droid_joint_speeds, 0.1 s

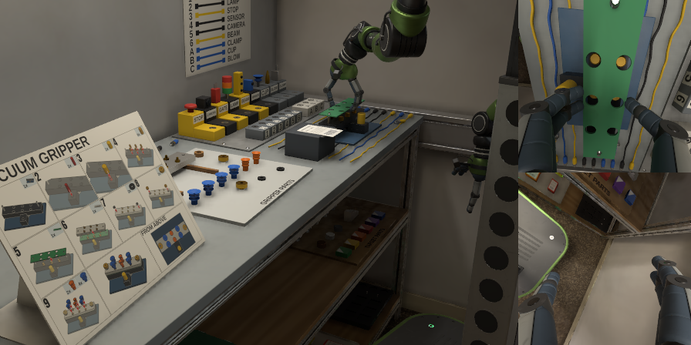R joints 14 -34 74 14 -48 16, 147 -236 720, 44 -24 -87, 64 -60 49, 126, tips 0 -75 146, 12 74 147, -12 74 147. L joints -40 19 70 -33 -68 -118, 527 -86 952, -2 -1 -100, 97 25 -3, 56, tips 0 37 145, 12 -37 146, -12 -36 147. Torso joints 823. Base. Camera -627 1491 1440, 65 -67 -35, -72 -70 1

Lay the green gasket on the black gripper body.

[0.00, 0.00, 0.00, 0.00, 0.00, 0.00, 0.00, 0.000, 0.000, 0.000, 0.000, 0.000, 0.000, 0.000, 0.000, 0.000, 0.00, 0.01, -0.08, -0.01, 0.05, 0.04, 0.67, 0.000, 0.000, 0.000, 0.000, 0.000, 0.000, 0.000, 0.000, 0.000, 0.000, 0.000, 0.000, 0.00]
